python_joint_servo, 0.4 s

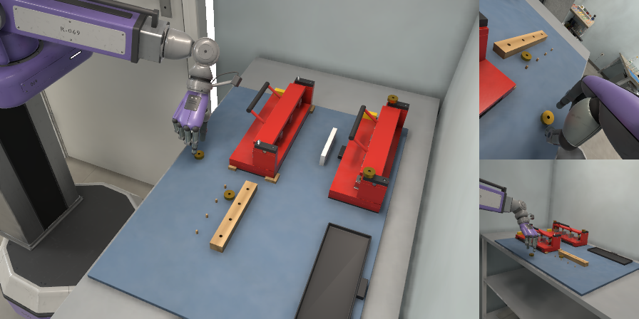R joints -22 78 34 -35 -89 109, 545 81 56, 0 0 -100, 12 -99 0, 19, tips 15 21 122, 15 74 123, 6 36 86, -8 31 78, -18 32 70. Torso joints 668. Base. Camera 1026 -629 820, -33 64 -69, 89 46 0
arm.servo_j([-0.383, 1.354, 0.034, -0.618, -1.550, 1.906])
arm.gripper.move(0.019)
arm.move_thumb(0.015, 0.021, 0.122)
arm.move_index(0.015, 0.074, 0.123)
arm.move_middle(0.006, 0.036, 0.086)
arm.move_ring(-0.008, 0.031, 0.078)
arm.move_little(-0.018, 0.032, 0.070)
torso.move(0.668)
base.move(0.000, 0.000, 0.000)

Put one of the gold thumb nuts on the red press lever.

arm.servo_j([-0.379, 1.327, 0.039, -0.618, -1.532, 1.925])
arm.move_index(0.015, 0.073, 0.123)
arm.move_little(-0.018, 0.033, 0.070)
